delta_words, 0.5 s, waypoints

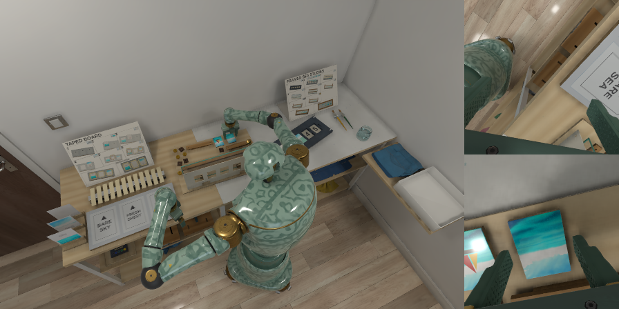R -26 1347 1107, 0 100 0, 94 0 34, 70. L -288 1167 463, -1 100 0, -75 -1 66, 110. Base. Camera 1382, -1 82 58, 100 1 0

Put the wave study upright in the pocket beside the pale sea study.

R down 12 L right 0 B500500500
